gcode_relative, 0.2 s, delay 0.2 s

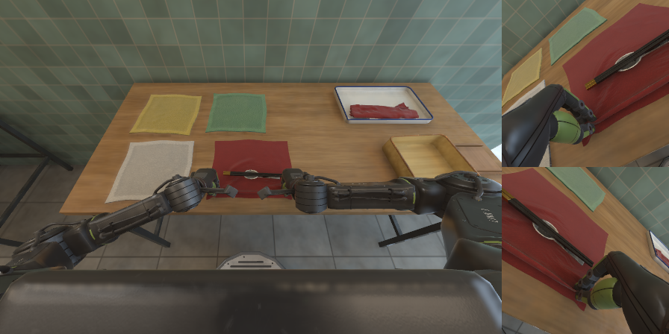R 360 -120 16, 0 -1 -100, 100 -1 0, 0, tips 16 38 126, 25 48 125, 8 49 126, -10 41 58, -21 40 53. L 361 125 15, -1 -4 -100, -100 1 1, 0, tips 16 -38 125, 25 -49 125, 7 -50 125, -10 -40 59, -21 -40 53. Base. Head 0 57. Camera 90 0 586, 54 0 -84, 0 -100 0

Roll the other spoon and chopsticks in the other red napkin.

T1 G91 G1 X0.8 Y-0.1 Z2.1 A0.0 B0.0 C0.0 S0.5
T1 M100 (little) -0.4 1.1 -1.0
T2 G91 G1 X0.8 Y0.1 Z1.9 A0.0 B0.0 C0.0 S0.1
T2 M100 (ring) -0.9 -0.7 -0.5
